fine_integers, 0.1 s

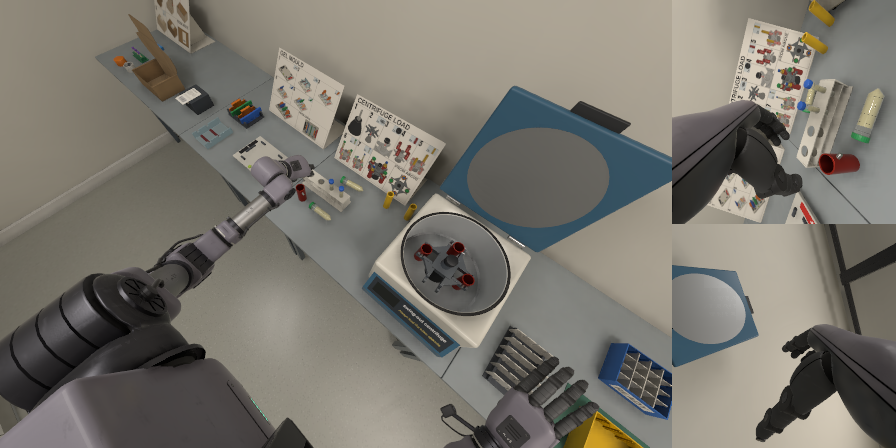R 414 -301 393, 87 -43 -24, 41 37 83, 96, tips 15 -12 123, 26 105 124, 5 106 125, -16 106 122, -40 102 103. L 515 519 195, 18 45 -87, -93 36 0, 52, tips 15 -13 124, 24 -80 125, 5 -80 125, -11 -40 66, -27 -37 60. Base. Camera 205 42 930, 32 29 -90, 68 -73 0
41359,-30141,39314,12364,13534,4050,9600,1503,-1206,12306,2592,10545,12443,500,10636,12531,-1610,10621,12173,-3973,10204,10317,51493,51899,19534,-15186,22239,3922,5231,1485,-1311,12401,2352,-8036,12542,500,-8048,12548,-1134,-4041,6560,-2695,-3720,5981,0,0,0

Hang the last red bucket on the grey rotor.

41380,-30150,39326,12358,13538,4057,9600,1499,-1201,12307,2592,10539,12445,500,10631,12533,-1610,10615,12175,-3972,10200,10320,51847,52525,15677,-15834,21731,4193,5253,1494,-1352,12404,2314,-8033,12542,500,-8027,12544,-1155,-4057,6553,-2710,-3716,5945,-3,-10,-1
